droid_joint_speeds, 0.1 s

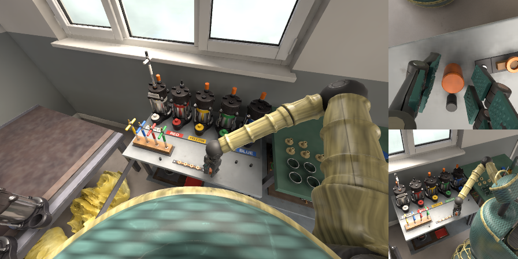R joints 94 33 48 128 -114 -58 -34, 476 -84 33, 0 0 -100, 71 71 -1, 44. Torso joints 662. Base. Camera 127 2 826, 64 2 -77, 3 -100 0

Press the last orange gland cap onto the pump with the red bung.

[0.00, 0.00, -0.01, 0.01, -0.01, 0.00, 0.02, 0.86, -0.002, 0.000, 0.000, 0.00]
